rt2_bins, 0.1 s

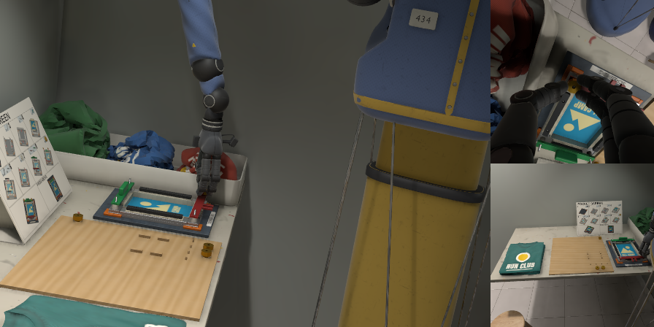R 22 -609 74, 0 0 -100, 76 65 0, 13, tips 0 -19 176, 15 17 178, -15 17 178. Camera 2032 233 803, -90 -33 -28, -38 91 15

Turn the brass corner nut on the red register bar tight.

0 128 128 128 128 128 93 255 128 128 128 128 128 128 128 128 128
